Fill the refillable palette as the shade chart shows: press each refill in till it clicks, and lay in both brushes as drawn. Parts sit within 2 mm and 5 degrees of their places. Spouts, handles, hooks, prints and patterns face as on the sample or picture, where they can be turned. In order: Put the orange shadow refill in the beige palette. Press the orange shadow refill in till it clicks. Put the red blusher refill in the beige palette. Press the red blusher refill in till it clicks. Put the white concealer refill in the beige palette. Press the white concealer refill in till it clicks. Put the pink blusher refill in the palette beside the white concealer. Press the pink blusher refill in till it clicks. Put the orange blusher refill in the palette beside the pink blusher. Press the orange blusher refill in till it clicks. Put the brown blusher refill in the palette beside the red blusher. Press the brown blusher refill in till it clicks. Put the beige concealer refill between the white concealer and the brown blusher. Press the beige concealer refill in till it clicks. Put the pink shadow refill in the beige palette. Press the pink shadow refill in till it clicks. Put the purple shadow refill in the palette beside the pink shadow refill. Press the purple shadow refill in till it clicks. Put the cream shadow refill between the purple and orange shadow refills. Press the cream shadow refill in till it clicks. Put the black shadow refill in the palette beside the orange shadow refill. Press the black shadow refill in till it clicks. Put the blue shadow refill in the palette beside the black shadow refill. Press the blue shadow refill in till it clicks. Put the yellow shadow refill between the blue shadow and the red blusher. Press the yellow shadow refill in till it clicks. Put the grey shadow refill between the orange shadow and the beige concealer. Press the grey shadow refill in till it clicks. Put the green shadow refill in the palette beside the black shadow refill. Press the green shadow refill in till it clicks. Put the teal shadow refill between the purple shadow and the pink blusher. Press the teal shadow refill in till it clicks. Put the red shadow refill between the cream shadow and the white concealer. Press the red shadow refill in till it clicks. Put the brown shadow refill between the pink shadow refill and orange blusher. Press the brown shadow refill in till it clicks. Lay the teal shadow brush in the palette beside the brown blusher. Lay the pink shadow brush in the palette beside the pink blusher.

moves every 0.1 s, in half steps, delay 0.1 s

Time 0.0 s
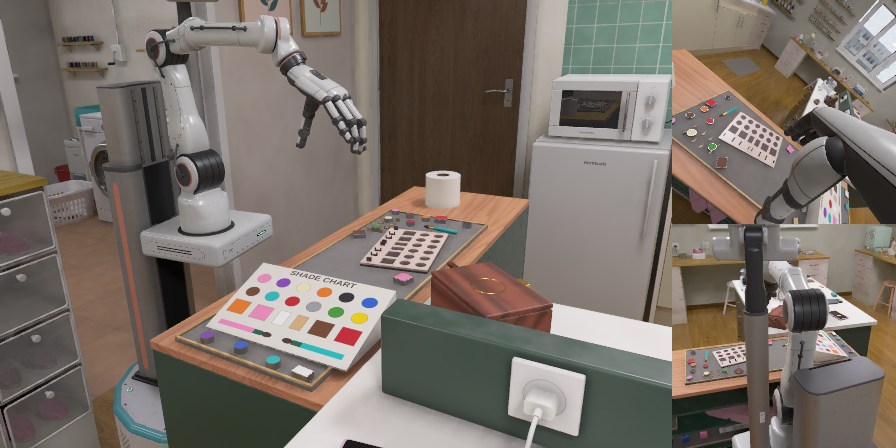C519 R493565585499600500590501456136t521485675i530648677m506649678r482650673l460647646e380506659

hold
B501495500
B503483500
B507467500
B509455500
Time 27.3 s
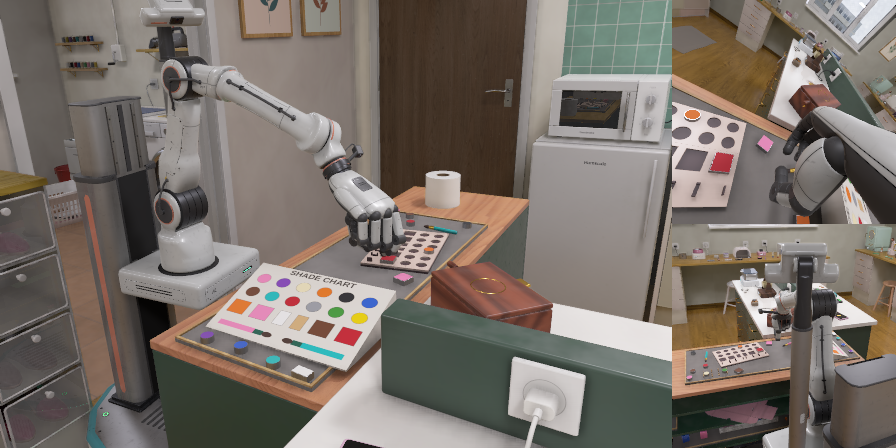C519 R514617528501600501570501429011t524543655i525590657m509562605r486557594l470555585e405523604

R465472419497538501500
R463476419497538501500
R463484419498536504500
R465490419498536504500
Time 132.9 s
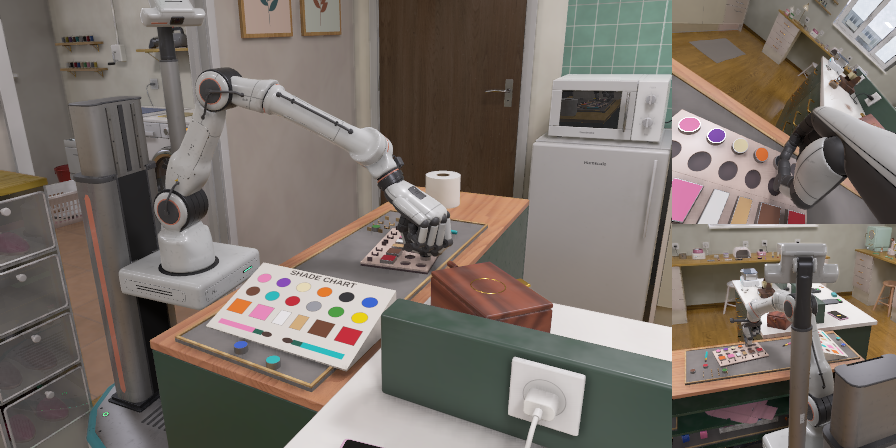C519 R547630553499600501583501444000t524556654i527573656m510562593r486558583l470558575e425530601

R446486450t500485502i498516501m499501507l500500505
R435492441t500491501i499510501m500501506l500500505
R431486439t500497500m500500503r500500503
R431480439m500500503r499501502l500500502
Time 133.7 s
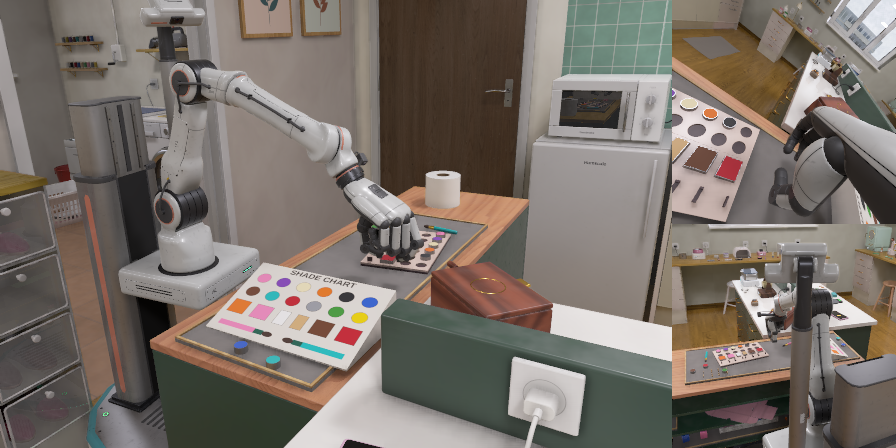C519 R522622530500600501583500444016t524540655i525593657m509562605r486557593l469556584e410525600

R431468439
R431470439
R431474439
R431480439
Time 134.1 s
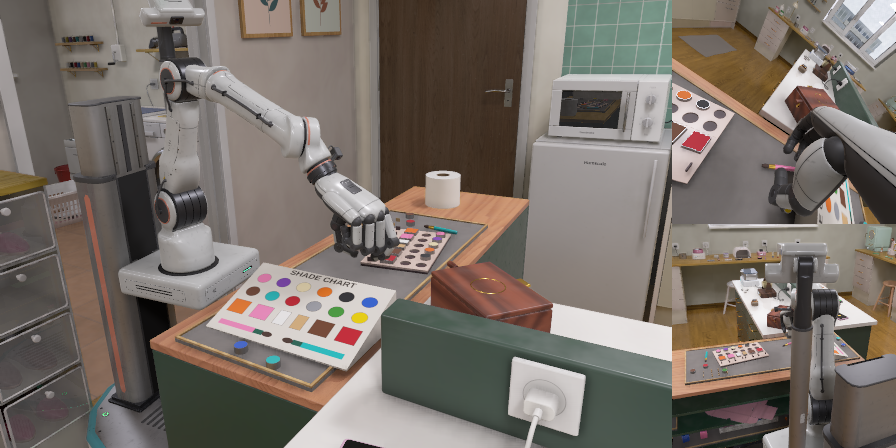C519 R507615516500600501583500444016t524540655i525593657m509562605r486557593l469555584e404523599

R432490442
R432496442500502500500
R431498439
R431502439
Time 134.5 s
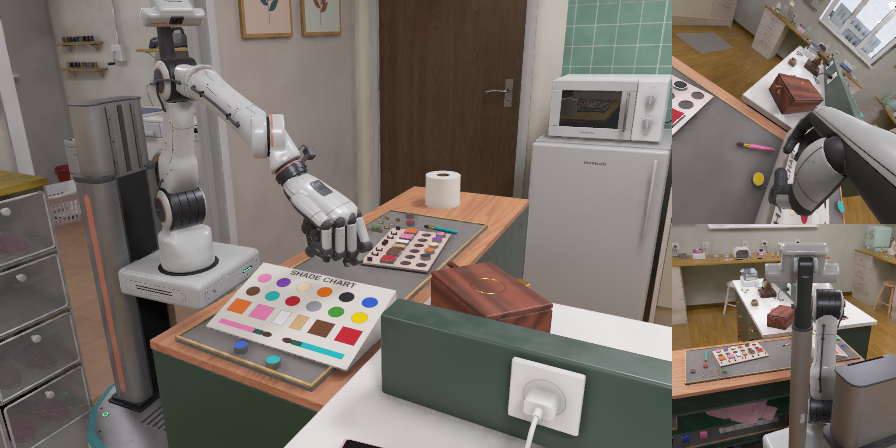C519 R490612501501600501583500444016t524540655i525593657m509562605r486557593l469555584e401523596

R431506439
R431512439
R431516439
R433522440
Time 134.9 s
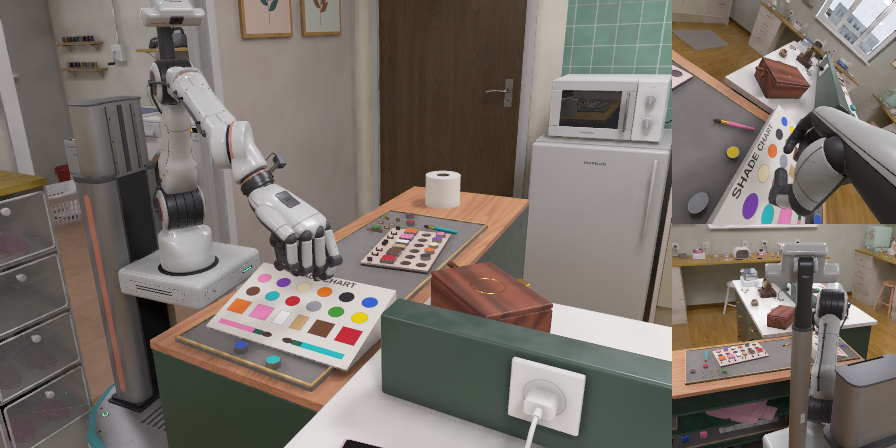C519 R477614489501600501583500444016t524540655i525593657m509562605r486557593l469555584e400524592

R433528440
R431530439
R433530440
R436534443
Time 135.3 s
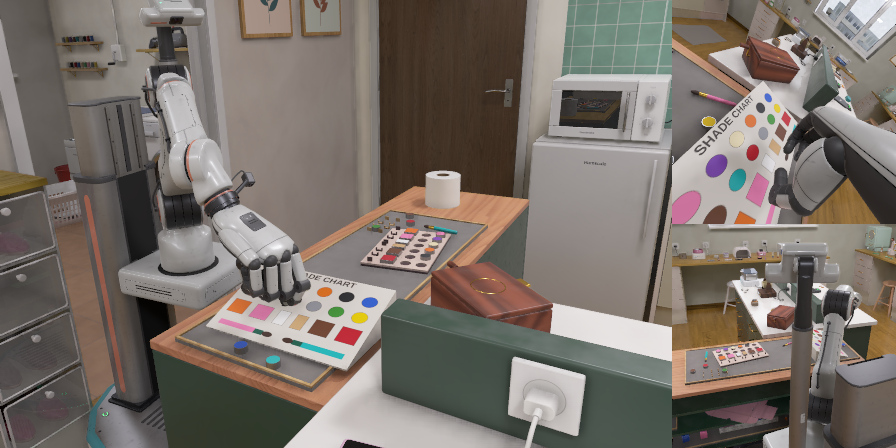C519 R463620476501600501583500444016t524540655i525593657m509562605r486557593l469555584e399527583

R441538448
R456532462
R473520478
R488508492
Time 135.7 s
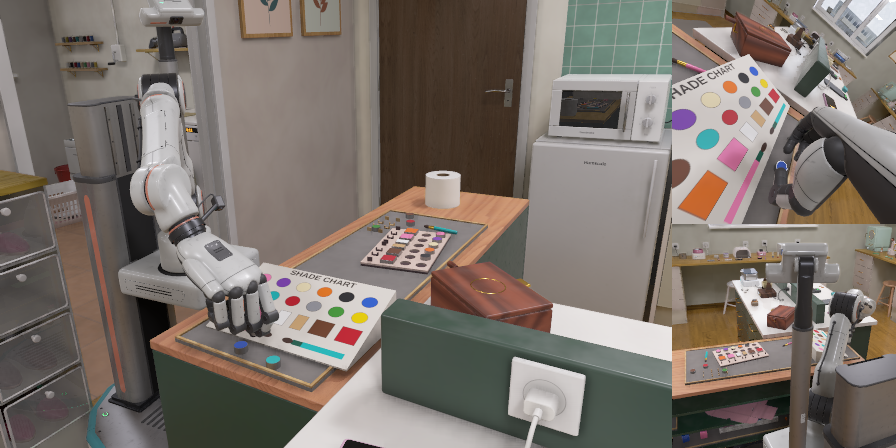C519 R451628464501600502583500444016t524540655i525593657m509562605r486557593l469555584e397531574

hold
hold
hold
R499498502499500502500
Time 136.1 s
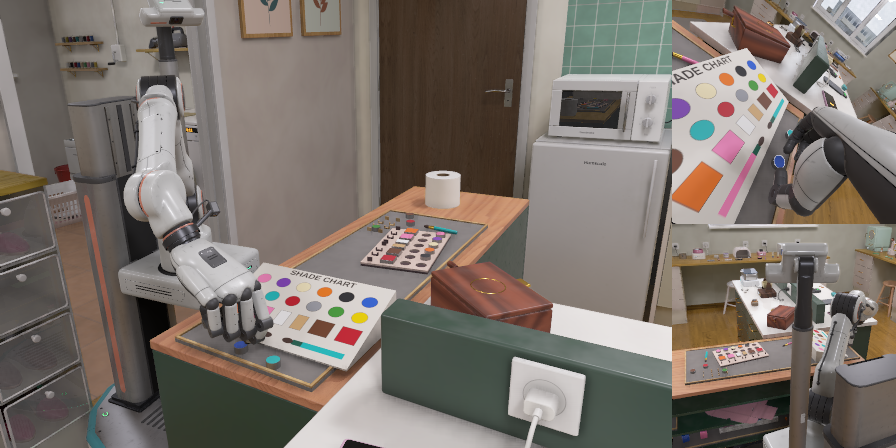C519 R449629463501600501583500444016t524540655i525593657m509562605r486557593l469555584e397532573

R499498502
R502502501
R502512501
R504520500
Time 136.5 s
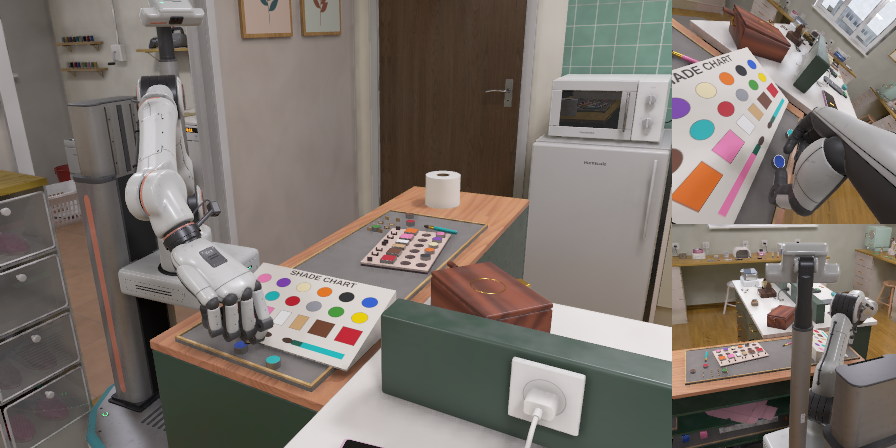C519 R449629463500600501583501444016t524540655i525593657m509562605r486557593l469555584e397532573

R505522498
R505518498
R502514501
R499508502t500505500i500495500
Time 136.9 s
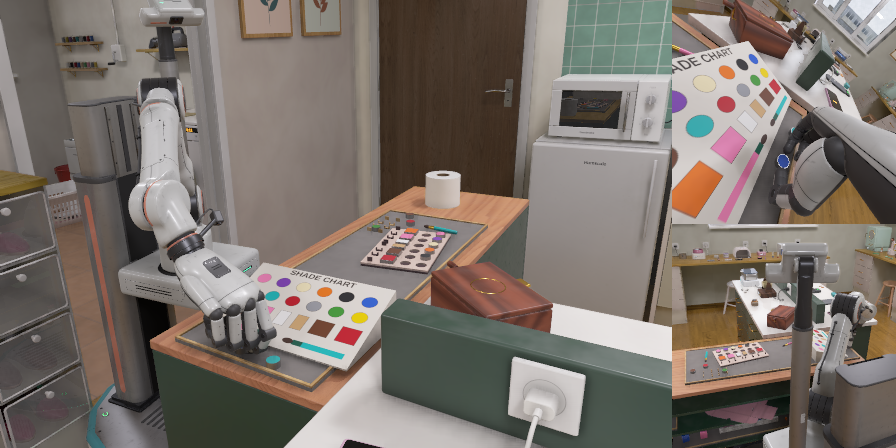C519 R450634462500600501583501444016t524540655i525593657m509562605r486557593l469555584e398533571

R499504502
Ri500495500
Rt500502500i501495500
Rt500497500i500498500
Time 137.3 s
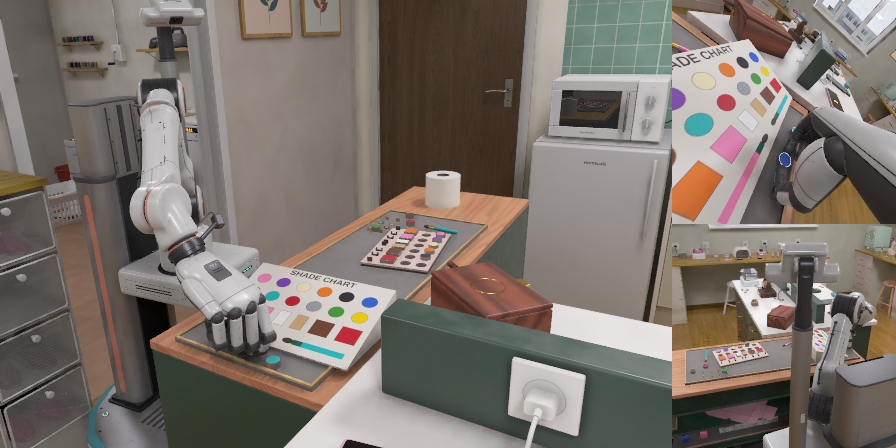C519 R450635462500600501583500444010t524545655i525590657m509562605r486557593l469555584e398533570

Rt500500499i500497499m500500499
R500498504t501503498i501495498m500500496r500500496l501501497
R501490507t501508497i502492497m500499495l501501496
R511474514i501493497m500500495r500500496
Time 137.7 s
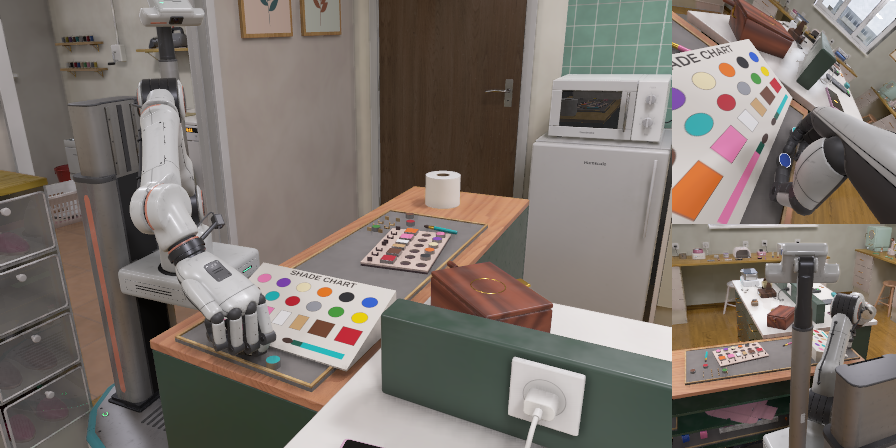C519 R450635462500600501583501444009t524544654i525588656m509562604r486557593l470556584e398533571

R527458526i501493498m500500495r500500496l501501496
R545448541m500500496r500501496
R557442553m500500496r500501496l501501497
R563442558i501493497m500500496r500501496l500501497
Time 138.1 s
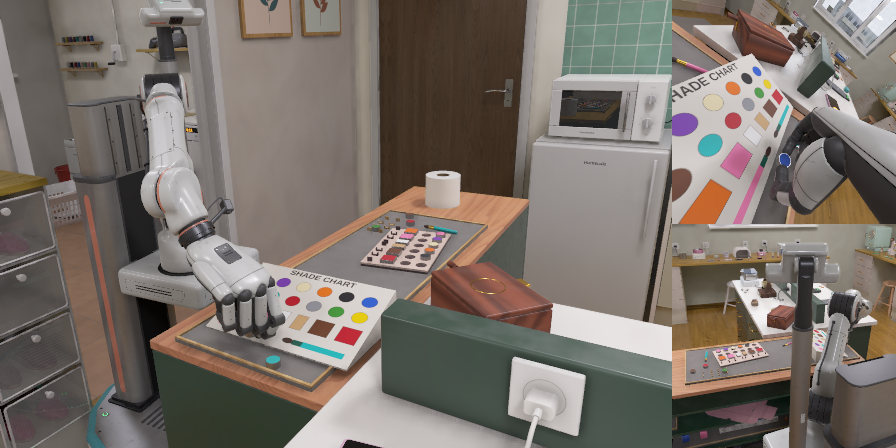C519 R456627467500600501583500444008t525545654i525586656m509562597r486557587l470557578e399530576

R565444559m500500496r500501496l500501497
R565452559m500500496r500501496l500501497
R566464562
R567476560m500501497r500502498l500501498
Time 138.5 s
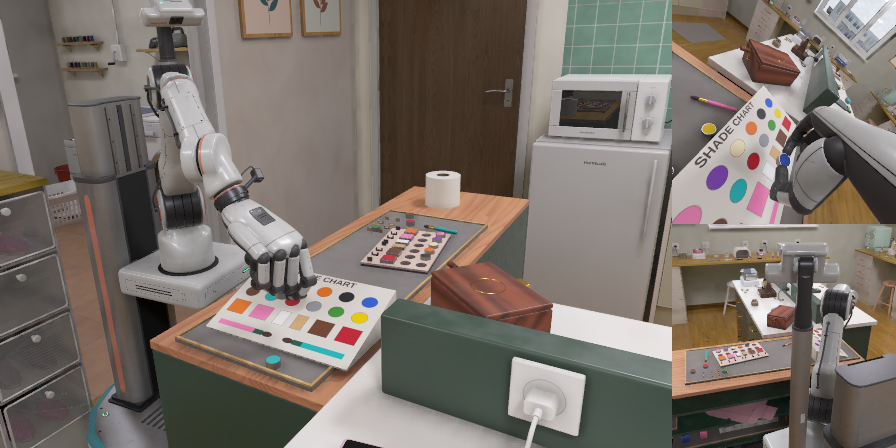C519 R470616480499600500583501444008t525545654i525586657m509562592r486558582l469559575e400526587

R565482559
R565488559m500502498r499502498
R565492559
R565496559
